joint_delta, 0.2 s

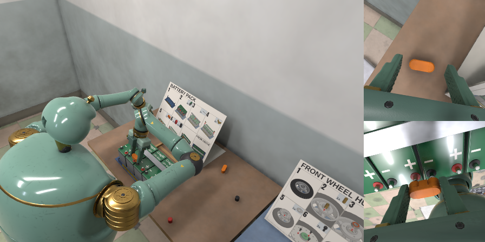R joints 92 15 -75 101 -125 125 59, 408 -3 916, -28 8 -96, -27 -96 0, 45. L joints 95 19 -89 45 -129 71 16, 766 228 837, 45 4 -89, 9 -100 0, 66. Torso joints 227. Base. Camera -186 -624 1800, 66 42 -62, 55 -84 2

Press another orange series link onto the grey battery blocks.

R488502494500495490501490 L471485504468499466507500 B500500500
